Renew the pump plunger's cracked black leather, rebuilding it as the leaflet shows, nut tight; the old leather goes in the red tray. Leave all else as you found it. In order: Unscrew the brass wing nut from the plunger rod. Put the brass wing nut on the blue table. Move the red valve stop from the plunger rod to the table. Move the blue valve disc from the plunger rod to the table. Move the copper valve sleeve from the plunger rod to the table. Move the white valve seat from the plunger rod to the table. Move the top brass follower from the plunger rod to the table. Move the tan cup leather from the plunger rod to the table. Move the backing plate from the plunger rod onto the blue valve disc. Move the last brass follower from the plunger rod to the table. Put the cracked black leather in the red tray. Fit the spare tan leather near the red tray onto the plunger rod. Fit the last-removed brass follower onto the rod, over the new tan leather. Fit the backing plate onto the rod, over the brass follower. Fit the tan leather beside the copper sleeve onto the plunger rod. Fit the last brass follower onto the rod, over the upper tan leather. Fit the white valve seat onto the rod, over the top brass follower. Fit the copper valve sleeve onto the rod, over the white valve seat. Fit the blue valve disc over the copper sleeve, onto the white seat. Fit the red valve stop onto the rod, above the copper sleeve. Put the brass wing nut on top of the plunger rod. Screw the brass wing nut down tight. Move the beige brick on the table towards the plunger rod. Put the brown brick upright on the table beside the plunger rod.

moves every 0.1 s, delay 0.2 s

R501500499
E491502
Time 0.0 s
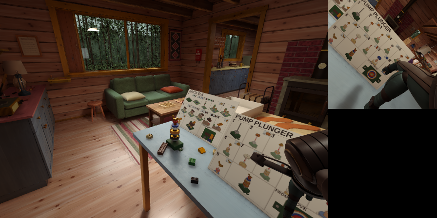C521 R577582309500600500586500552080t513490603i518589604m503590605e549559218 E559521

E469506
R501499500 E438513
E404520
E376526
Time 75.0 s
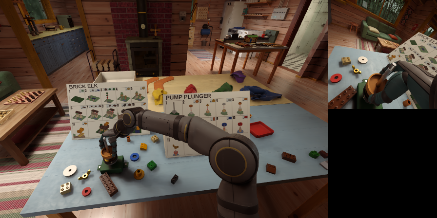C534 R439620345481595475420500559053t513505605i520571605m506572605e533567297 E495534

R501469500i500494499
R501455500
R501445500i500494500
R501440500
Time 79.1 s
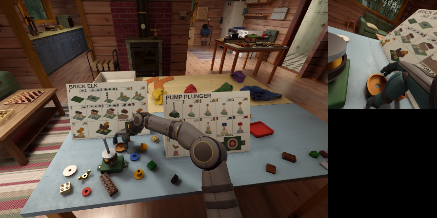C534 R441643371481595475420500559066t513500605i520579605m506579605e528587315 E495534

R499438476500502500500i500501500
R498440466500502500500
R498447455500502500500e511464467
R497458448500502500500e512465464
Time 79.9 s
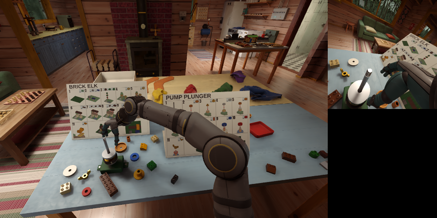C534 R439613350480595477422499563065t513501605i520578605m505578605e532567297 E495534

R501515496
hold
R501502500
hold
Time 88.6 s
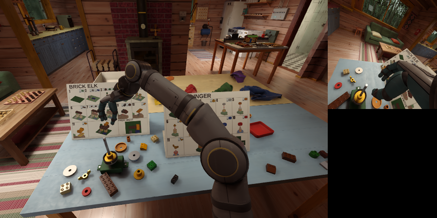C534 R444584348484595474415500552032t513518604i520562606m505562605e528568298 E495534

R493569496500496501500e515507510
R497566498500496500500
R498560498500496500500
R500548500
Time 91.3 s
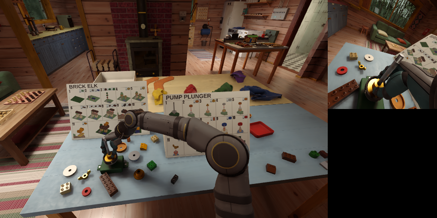C534 R438625345486595472411500546018t513522605i520553606m505553606e533573304 E495534

Rt501511497i499495498m500496498
hold
R501494500t501510498i499494499m500495499
R501484500
R501470500
R501457500
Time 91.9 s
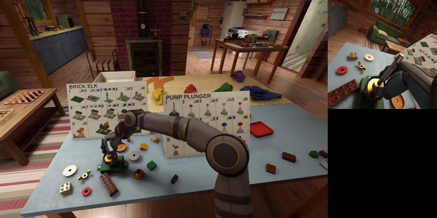C534 R438625345486595472411500546017t513524604i520553605m506553605e533573304 E495534

R501447500
R501442500
R501440499
R501440500
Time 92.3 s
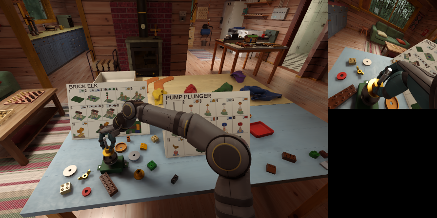C534 R439613345486595473411500546017t513523604i520553606m506553606e532570301 E495534

R503441496
R508442492
R516462484
R523495477500499501500e527483476
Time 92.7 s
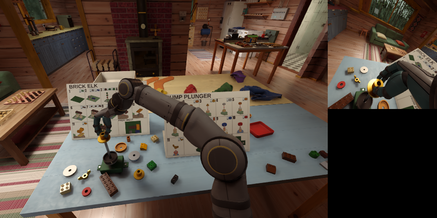C534 R439594345486595473411500546017t513523604i520553606m506553606e528569299 E495534

R528528472500499500500e540480468
R529549470e541482464
R528557471e535486466
R526561473e531492472
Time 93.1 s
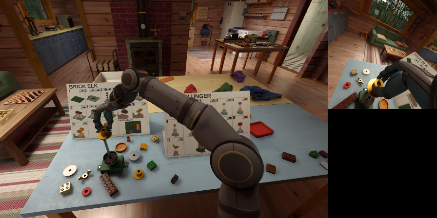C534 R445588338486595473411499545017t513523604i520553606m506553606e534564292 E495534

R525562476
R522564479
R518564483
R513565487
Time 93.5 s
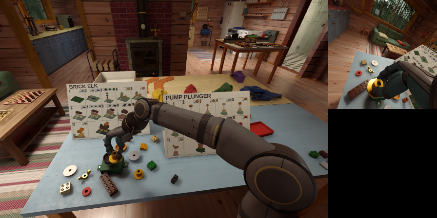C534 R453608329486595473411499545017t513523604i520553606m506553606e544561283 E495534

R509560491
R505550495
R503538498
R502526500
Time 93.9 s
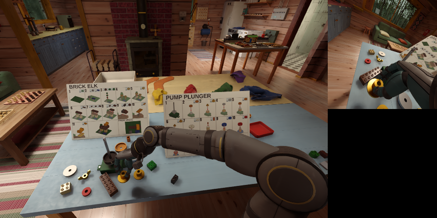C534 R458629324486595473411500545017t513523604i520553606m506553606e550563284 E495534

R501516500
R501508500
hold
hold
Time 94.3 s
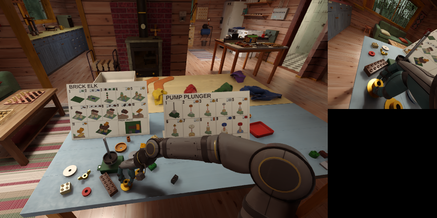C534 R458640324486595472411500545017t513523604i520553606m506553606e550565288 E495534

hold
Rt501505499i500497499m500498499
Rt499500500i500499500m500499500
Rt500499500i500501500m500501500
Rt500498500i500502500m500502500
Rt500498500i500503500m500503500
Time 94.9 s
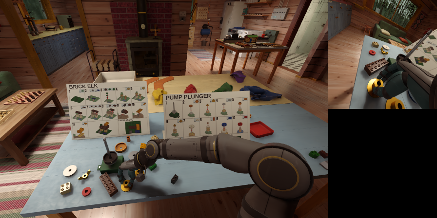C534 R458641324486595473411500545018t513523605i520553606m506553606e549565288 E495534

Rt500498500i500503500m500503500
Rt500493500i500509500m500509500
Rt500495500
Ri500506500
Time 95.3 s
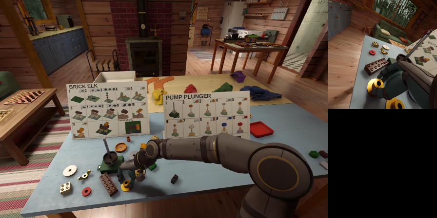C534 R458641324486595473411500545024t513520605i520557606m506556606e549565288 E495534

hold
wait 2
R500494500500501500500t500496500i500504500m500504500
R500484500t500490500i500509500m500509500
R500468501500504500500t500485500i500514500m500514500
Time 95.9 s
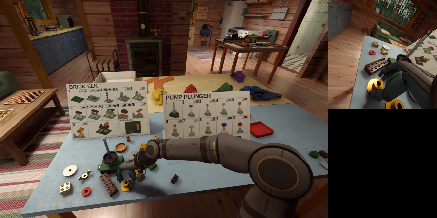C534 R458641324486595473411500545035t512515605i520564606m506564606e549565288 E495534

R500451502500507500500t500486500i500513500m500513500
R498439504500509500500
R495433506500510500500i500504499
R492431509499511500500
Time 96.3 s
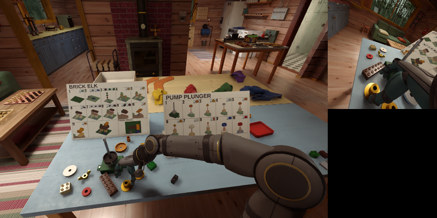C534 R458632324485595473412500548061t512503605i520576606m506576606e549562283 E495534

R488432512499511500500
R485437516499511500500
R483447519500510500500
R482455521500509501500
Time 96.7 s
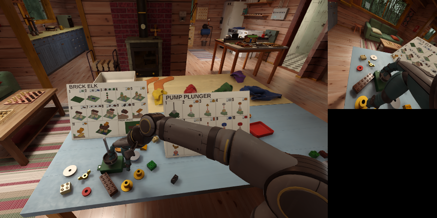C534 R456610327482595475419500559069t512498605i520580605m506580606e546558274 E495534

R481464521500508501500e467498501
R481474521501506501500e479503515
R480484521501506501500e490507527
R480492523501506500500
